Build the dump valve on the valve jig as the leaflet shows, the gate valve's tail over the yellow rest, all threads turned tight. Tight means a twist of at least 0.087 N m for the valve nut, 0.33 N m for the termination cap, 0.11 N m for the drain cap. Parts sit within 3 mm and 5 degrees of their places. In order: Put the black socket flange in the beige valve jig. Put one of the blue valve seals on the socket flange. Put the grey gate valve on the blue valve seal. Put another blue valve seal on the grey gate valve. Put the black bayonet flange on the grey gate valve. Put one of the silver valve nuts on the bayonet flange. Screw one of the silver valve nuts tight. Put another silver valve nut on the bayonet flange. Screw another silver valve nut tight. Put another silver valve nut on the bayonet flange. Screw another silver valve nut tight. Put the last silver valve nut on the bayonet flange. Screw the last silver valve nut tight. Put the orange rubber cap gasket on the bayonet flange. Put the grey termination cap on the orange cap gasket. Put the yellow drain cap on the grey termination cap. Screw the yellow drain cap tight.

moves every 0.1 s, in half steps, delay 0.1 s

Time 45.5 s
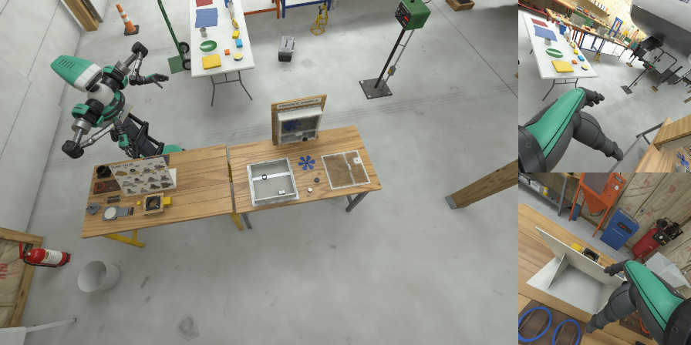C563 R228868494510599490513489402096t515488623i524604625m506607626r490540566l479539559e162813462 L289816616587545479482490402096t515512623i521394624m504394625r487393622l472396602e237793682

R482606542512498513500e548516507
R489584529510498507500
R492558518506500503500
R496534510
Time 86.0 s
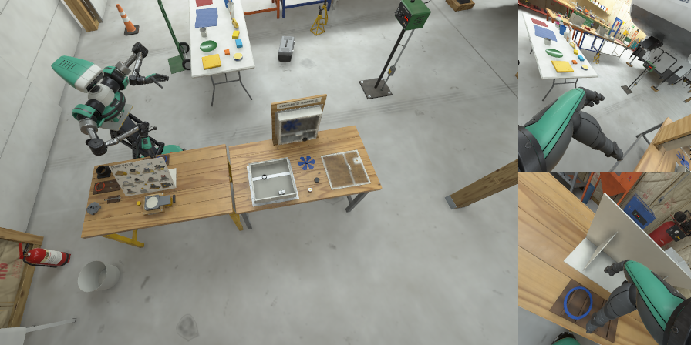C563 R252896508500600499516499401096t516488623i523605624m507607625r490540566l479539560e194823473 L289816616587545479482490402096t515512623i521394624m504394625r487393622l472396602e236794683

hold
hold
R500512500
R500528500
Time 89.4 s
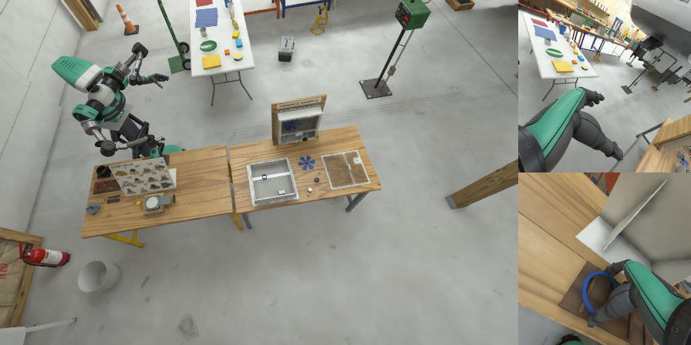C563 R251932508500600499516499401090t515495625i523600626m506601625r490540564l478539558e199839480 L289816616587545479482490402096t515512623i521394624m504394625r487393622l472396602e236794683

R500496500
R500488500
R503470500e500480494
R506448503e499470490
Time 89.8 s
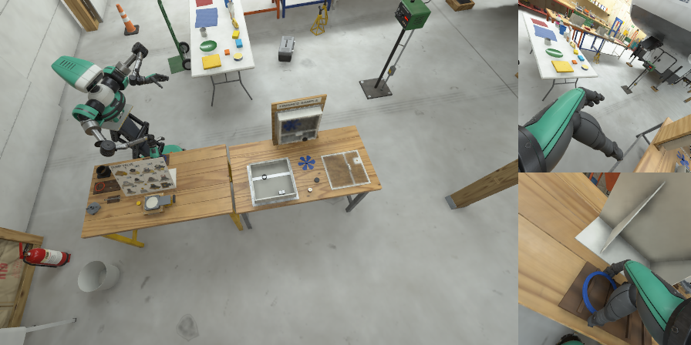C563 R252930508500600500516500401089t515496625i523600626m506601625r490540563l478540556e199839479 L289816616587545479482490402096t515512623i521394624m504394625r487393622l472396602e236794683

R508422506e496462487
R514398509501500501500e495454486
R520380509
R522372509
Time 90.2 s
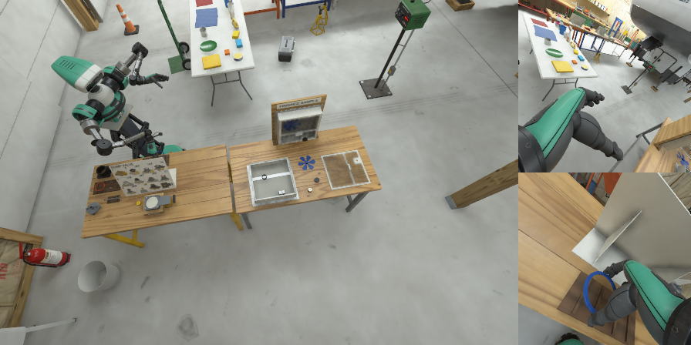C563 R254912509500600500516500401090t515496625i523600626m506601625r490540563l478540556e198831477 L289816616587545479482490402096t515512623i521394624m504394625r487393622l472396602e236794683

R522368506
R524366502e499442496
R524368494
R524368488e493440498
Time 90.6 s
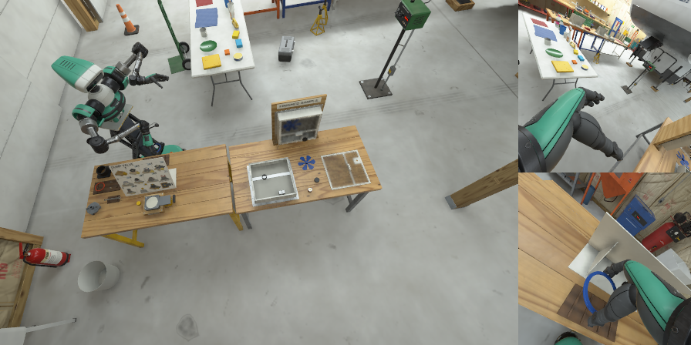C563 R259885510500600500516500401090t515496625i523600626m506601625r490540563l478540556e197821475 L289816616587545479482490402096t515512623i521394624m504394625r487393622l472396602e236794683

R525368477e486424500
R523372467e482410504
R521382455e476422504
R524378444e473438501
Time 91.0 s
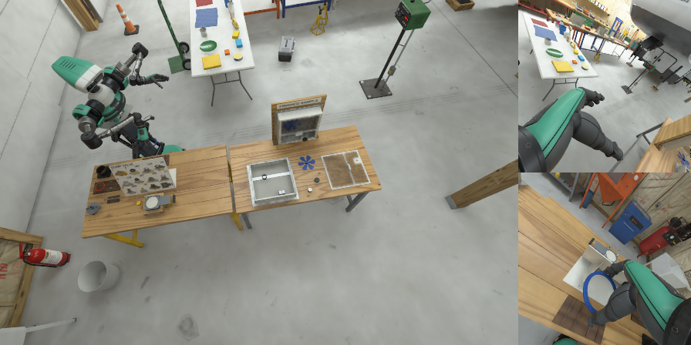C563 R263859504500600500516500401090t515496625i523600626m506601625r490540563l478540556e194806475 L289817616587545479482490402096t515512623i521394624m504394625r487393622l472396602e237794683

R520396428500500500500e470462495
R518410411e468480489
R514428396e468490486
R511448384e468498484
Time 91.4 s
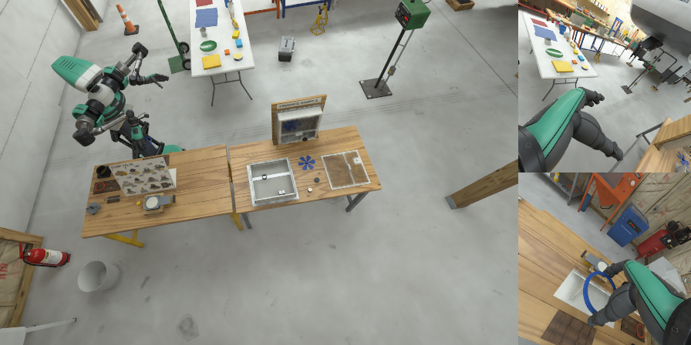C563 R267837489500600500516500401090t515496625i523600626m506601625r490540563l478540556e188796474 L289816616587545479482490402096t515512623i521394624m504394625r487393622l472396602e236794683

R506476376e469508482
R500498373e468514481
R496522374
R493540377
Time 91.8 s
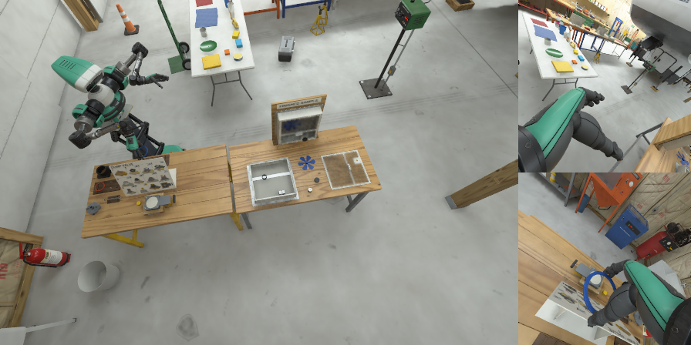C563 R268833463499600501516501401090t515496625i523600626m506601625r490540563l478540556e182797471 L289816616587545479482490402096t515512623i521394624m504394625r487393622l472396602e236794683

R489560381
R486574386
R483584395
R481592402
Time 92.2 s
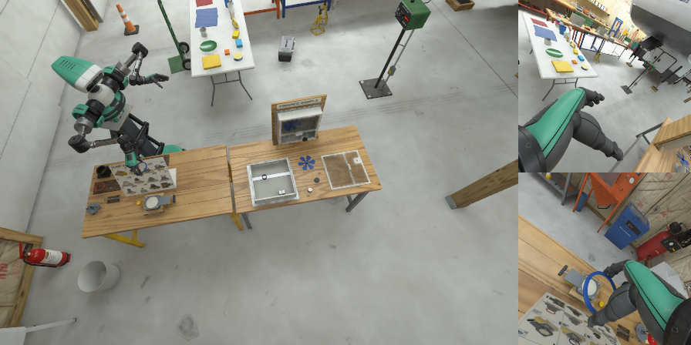C563 R266845439499600501516501401090t515496625i523600626m506601625r490540563l478540556e177804467 L289816616587545479482490402096t515512623i521394624m504394625r487393622l472396602e236794683

R480600412
R478606419
R475610424e494532494
R475614430e500530497
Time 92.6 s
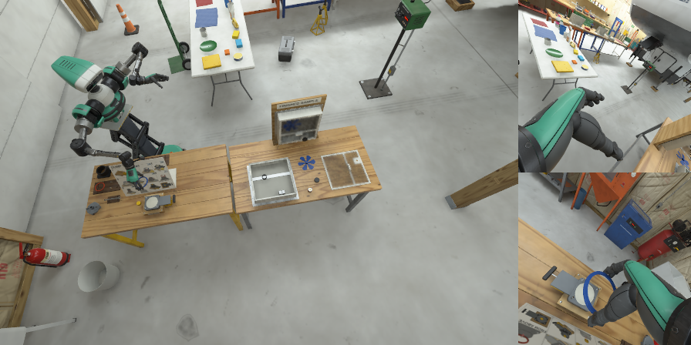C563 R262866420499600501516501401090t515496625i523600626m506601625r490540563l478540556e175812465 L289816616587545479482490402096t515512623i521394624m504394625r487393622l472396602e236794683

R477610439e507528502
R479600449
R484578463499498499500
R489556477
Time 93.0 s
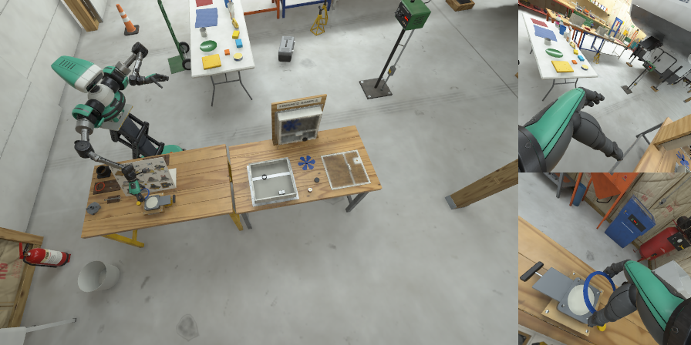C563 R257888407499600501517501401090t515496625i523600626m506601625r490540563l478540556e177819465 L289816616587545479482490402096t515512623i521394624m504394625r487393622l472396602e236794683

R495532489
hold
R500502500
hold
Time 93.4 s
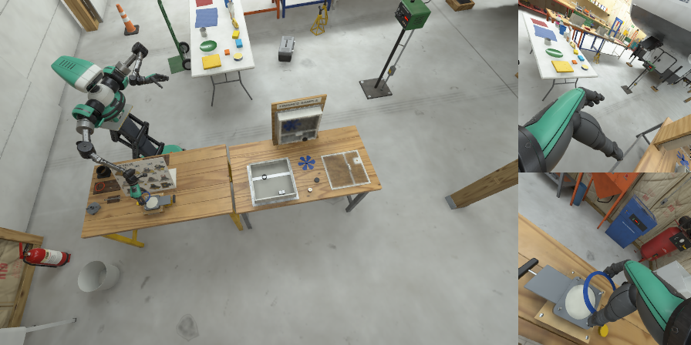C563 R257893405500600500517500401090t515496625i523600626m506601625r490540563l478540556e178821465 L289816616587545479482490402096t515512623i521394624m504394625r487393622l472396602e236794683

hold
R499510501
R499520501
R500538500
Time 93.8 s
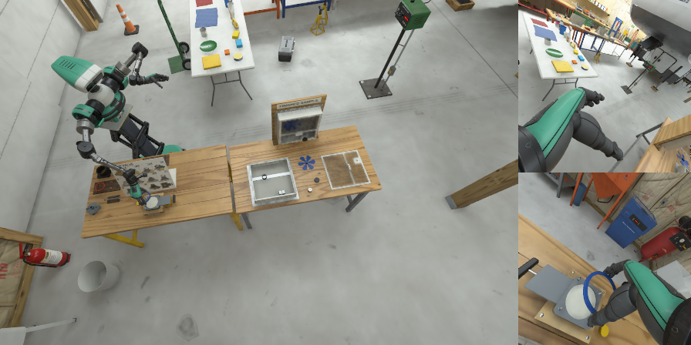C563 R256894405500600500517500401090t515496625i523600626m506601625r490540563l478540556e178821465 L289816616587545479482490402096t515512623i521394624m504394625r487393622l472396602e236794683

R500552500499502499500
R500560500
R499560501
R499546501
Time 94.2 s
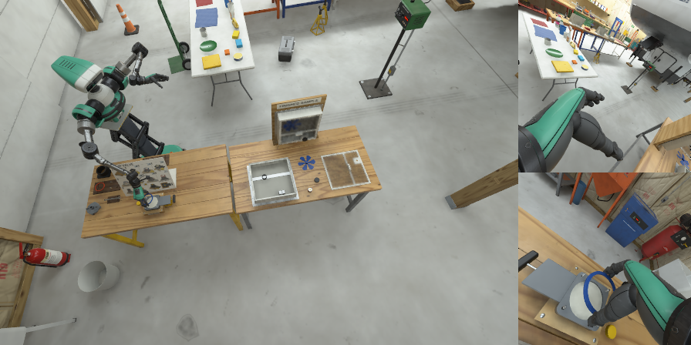C563 R257905405500600500516500401090t515496625i523600626m506601625r490540563l478540556e180825467 L289816616587545479482490402096t515512623i521394624m504394625r487393622l472396602e236794683

R497528500
R501512501
hold
R500498500
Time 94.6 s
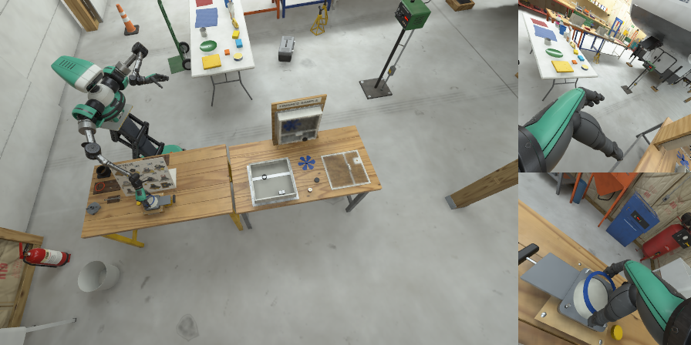C563 R256911406501600500516500401090t515496625i523600626m506601625r490540563l478540556e183828468 L289816616587545479482490402096t515512623i521394624m504394625r487393622l472396602e236794683

R499498499499500501500
hold
hold
R500504500
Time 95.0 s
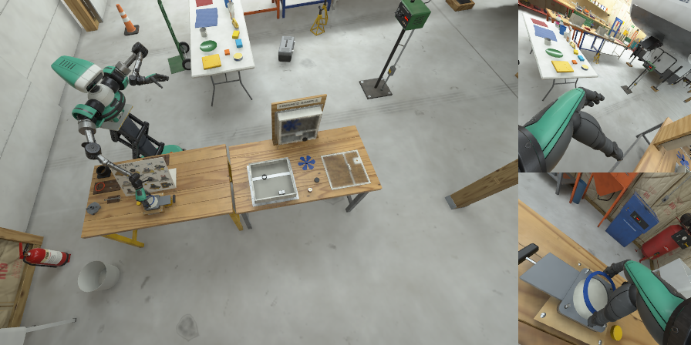C563 R256910405500600499516499401090t515496625i523600626m506601625r490540563l478540556e183828468 L289816616587545479482490402096t515512623i521394624m504394625r487393622l472396602e236794683

R501508499
R500514497
R500520497
R500522497
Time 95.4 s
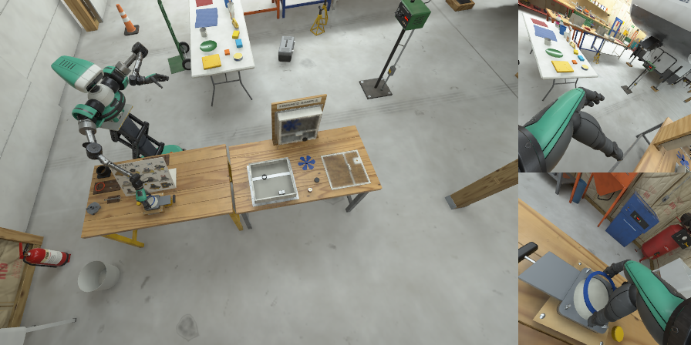C563 R256913405500600499516499401090t515496625i523600626m506601625r490540563l478540556e184830468 L289816616587545479482490402096t515512623i521394624m504394625r487393622l472396602e236794683

R500520497
R500514497
R501508499
R500504500
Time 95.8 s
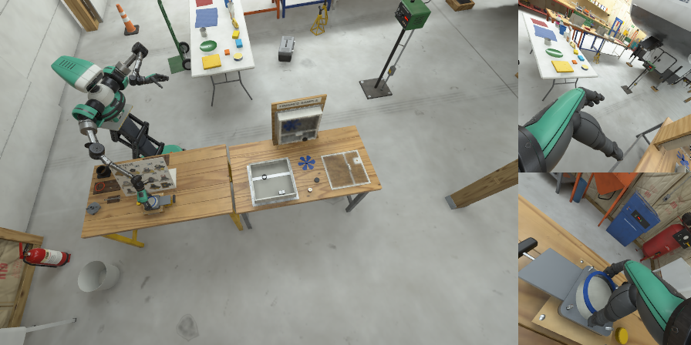C563 R257916404500600499516499401090t515496625i523600626m506601625r490540563l478540556e186832470 L289816616587545479482490402096t515512623i521394624m504394625r487393622l472396602e236794683

hold
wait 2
R500502500
R500504500501500499500
R499506501
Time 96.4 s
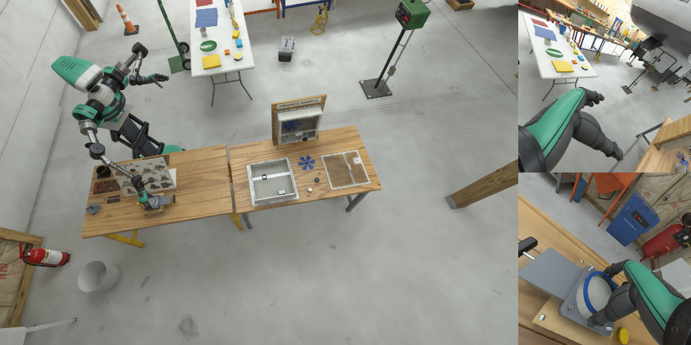C563 R257917404500600499516499401090t515496625i523600626m506601625r490540563l478540556e186833470 L289816616587545479482490402096t515512623i521394624m504394625r487393622l472396602e236794683

R499506501
R500506500
R500506500
R500506500501498501500
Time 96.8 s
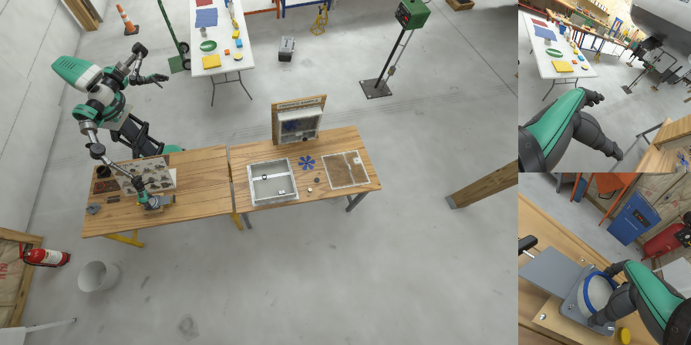C563 R257919404501600500516500401090t515496625i523600626m506601625r490540563l478540556e187834471 L289816616587545479482490402096t515512623i521394624m504394625r487393622l472396602e236794683

R500506500
R500500500500500500500
Ri500499500
hold
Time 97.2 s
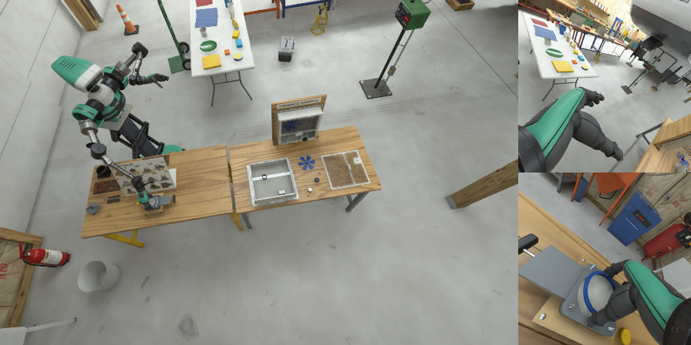C563 R257919404500600500517500401090t515496625i523600626m506601625r490540563l478540556e187834471 L289816616587545479482490402096t515512623i521394624m504394625r487393622l472396602e236794683

R500500500
hold
hold
hold
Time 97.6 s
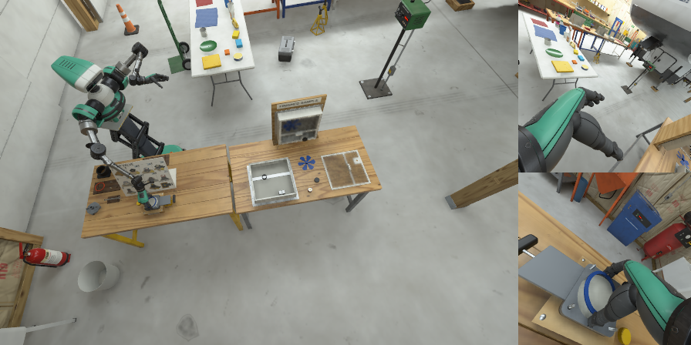C563 R257919404500600500516500401090t515495625i523599626m506601625r490540563l478540556e187834471 L289816616587545479482490402096t515512623i521394624m504394625r487393622l472396602e236794683

Rt500499500i500501500m500501501l501500501
Rt500495499i500504499m500504500r500500502l501500502
Rt500493498i500506499m500505500l501499502
Rt500494498m500505500r500500502l500500502
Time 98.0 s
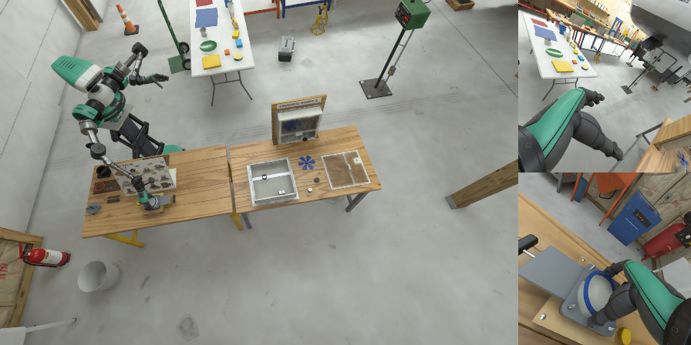C563 R257919404500600500516500401095t515493625i523602625m506603626r490540564l479539558e187834471 L289816616587545479482490402096t515512623i521394624m504394625r487393622l472396602e236794683

Rr500500502
Rm500501500l500500501
hold
hold
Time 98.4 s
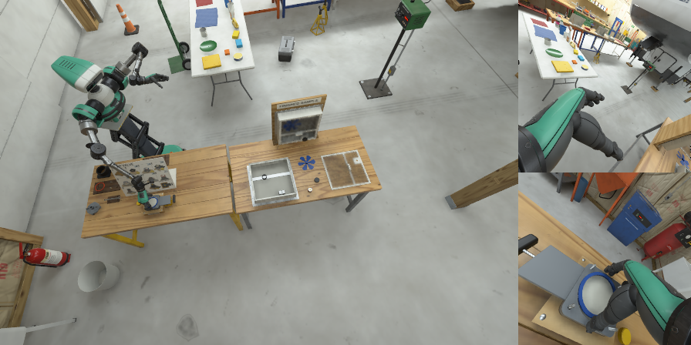C563 R257919404500600500516500401096t515488623i523606624m506606625r490540566l479539560e187834471 L289816616587545479482490402096t515512623i521394624m504394625r487393622l472396602e236794683

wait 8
R499500501
R498500504
R496498507
R496498510
R496500510
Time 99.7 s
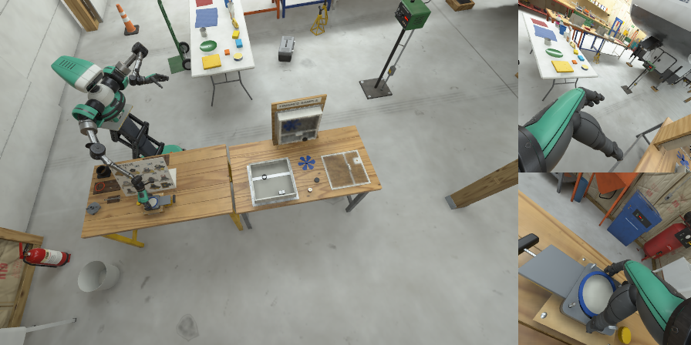C563 R256919405500600500517500401096t515488623i523606624m506606625r490540566l479539560e186834470 L289816616587545479482490402096t515512623i521394624m504394625r487393622l472396602e236794683

R496500507
R497496506
R497492503
R499480499
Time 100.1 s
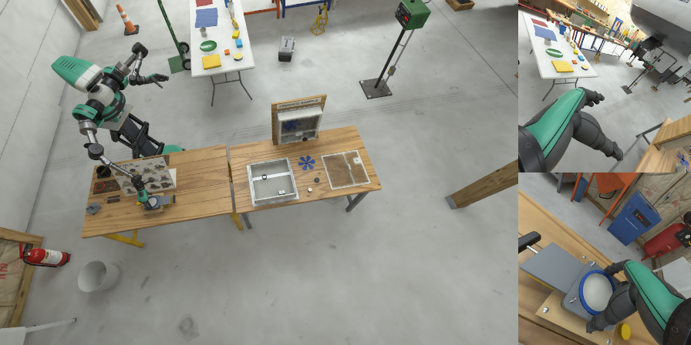C563 R255919407500600500516500401096t515488623i523606624m506607625r490540566l479539560e184832469 L289816616587545479482490402096t515512623i521394624m504394625r487393622l472396602e236794683

R499470493
R500466492
R502470493
R502482496
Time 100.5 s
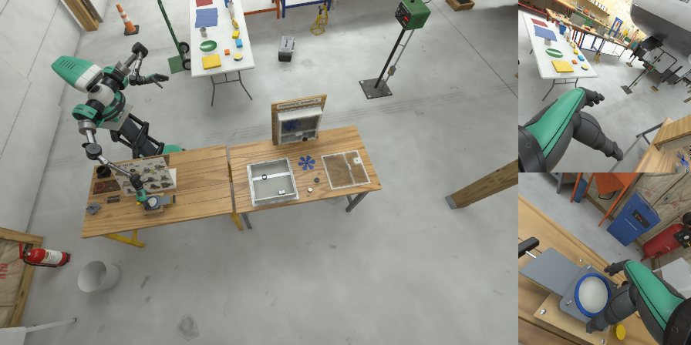C563 R255913405500600500516500401096t515488623i523606624m506607625r490540566l479539560e182830468 L289816616587545479482490402096t515512623i521394624m504394625r487393622l472396602e236794683

hold
hold
hold
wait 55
R511500512
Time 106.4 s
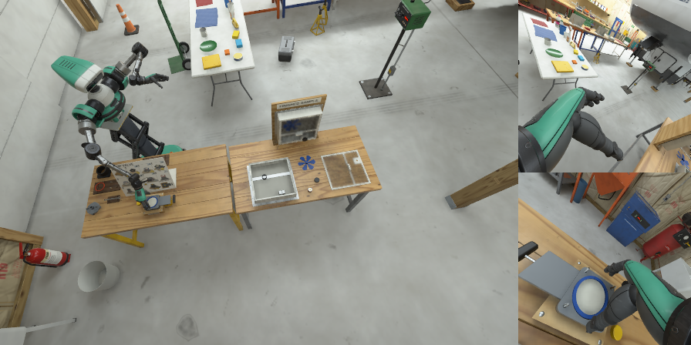C563 R256911405500600500516500401096t515488623i523606624m506607625r490540566l479539560e182829468 L289816616587545479482490402096t515512623i521394624m504394625r487393622l472396602e236794683

R524500522
R539502535
R548504542
R554504548
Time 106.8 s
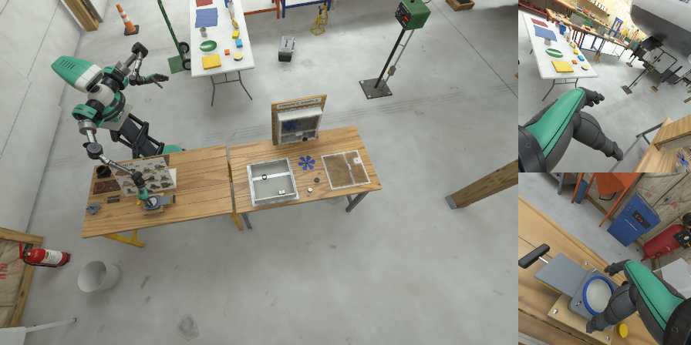C563 R261912410500600500517500401096t515488623i523606624m506607625r490540566l479539560e185830469 L289816616587545479482490402096t515512623i521394624m504394625r487393622l472396602e236794683

R547506544
R533514532
R517524517
R506526506
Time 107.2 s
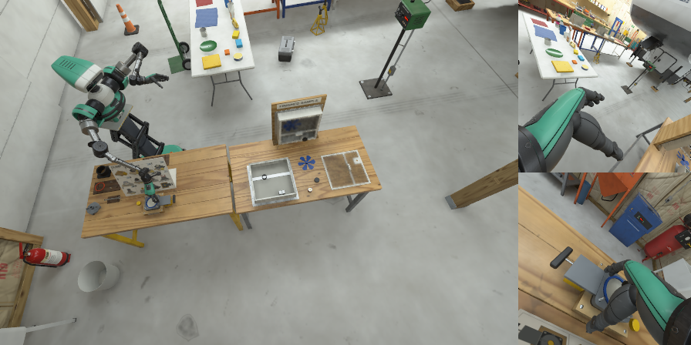C563 R270915418500600500517500401096t515488623i523606624m506607625r490540566l479539560e193833474 L289816616587545479482490402096t515512623i521394624m504394625r487393622l472396602e236794683

R500524500
R499516501
R497508500
R493504501e500494497
